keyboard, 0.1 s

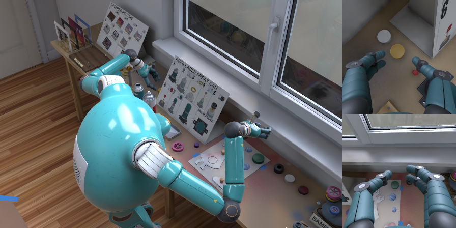R 376 1255 1275, 63 51 58, 68 0 -73, 30, tips 0 -24 146, 12 23 146, -12 23 147. L -105 1496 1891, 56 83 -1, -17 10 -98, 58, tips 0 38 146, 12 -37 147, -12 -37 147. Base. Camera 1562, -1 68 74, 100 1 0

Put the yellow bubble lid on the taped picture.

L> d7 f4 w1 x1
